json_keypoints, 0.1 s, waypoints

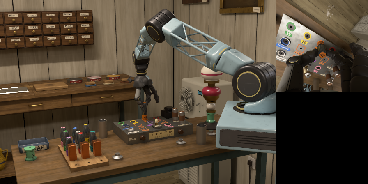R 693 -580 160, -3 -7 -100, -32 -94 8, 19, tips 0 -21 174, 30 95 176, 0 21 177, -30 95 176. Base. Camera 44 1346 669, 33 -92 -21, -94 -33 -3
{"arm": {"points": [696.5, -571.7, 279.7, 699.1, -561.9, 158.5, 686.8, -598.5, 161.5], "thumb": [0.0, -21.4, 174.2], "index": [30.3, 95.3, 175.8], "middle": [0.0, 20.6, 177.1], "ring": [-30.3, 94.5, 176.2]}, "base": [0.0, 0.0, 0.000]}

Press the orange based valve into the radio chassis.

{"arm": {"points": [695.6, -571.4, 265.0, 695.8, -568.2, 144.4, 688.1, -591.1, 146.2], "thumb": [0.0, 17.4, 152.4], "index": [30.3, 95.0, 175.9], "middle": [0.0, -38.5, 133.2]}, "base": [0.1, 0.0, 0.001]}
